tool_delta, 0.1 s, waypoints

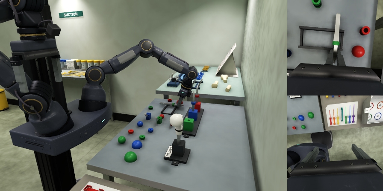R -301 135 568, 0 100 0, -39 0 -92, 110. L 207 471 1213, -32 94 13, 39 0 92, 11. Base. Camera 1294, -1 31 95, 100 4 0

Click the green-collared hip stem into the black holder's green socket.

R500500500 L513483443499489503489 B501500500
